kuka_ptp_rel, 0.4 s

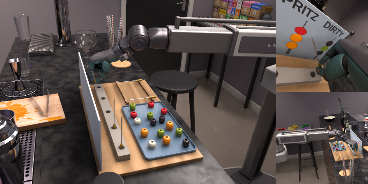R joints 27 91 196 -20 -45 28, 769 -405 65, 17 -14 -98, 66 -71 22, 0, tips 15 41 122, 17 60 122, 6 35 79, -8 30 70, -17 31 61. Torso joints 699. Base. Camera 1121 390 471, -50 -73 -47, -84 55 4

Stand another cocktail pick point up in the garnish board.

PTP_REL {A1 -1.60, A2 -0.29, A3 -24.3, A4 -0.27, A5 2.38, A6 17.45}
GRIP(0.4)
